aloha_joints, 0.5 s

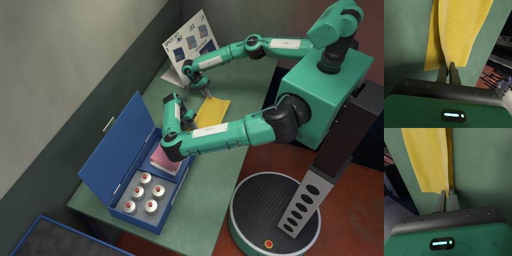R joints 74 -6 -118 31 -64 97 -75, 612 -38 873, -56 -18 -81, 75 29 -59, 10. L joints 61 38 -86 81 -78 88 -31, 509 196 874, -55 -22 -81, -77 -26 59, 8. Torso joints 762. Base. Camera -140 946 2135, 42 -46 -78, -75 -66 -1
[1.059, 0.656, -1.501, 1.408, -1.367, 1.542, -0.536, 0.07, 1.299, -0.105, -2.060, 0.545, -1.109, 1.698, -1.305, 0.09, 0.762, 0.000, 0.000, 0.000]

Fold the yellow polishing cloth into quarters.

[1.070, 0.665, -1.505, 1.437, -1.403, 1.520, -0.512, 0.18, 1.314, -0.082, -2.054, 0.600, -1.110, 1.665, -1.274, 0.18, 0.762, 0.000, 0.000, 0.000]
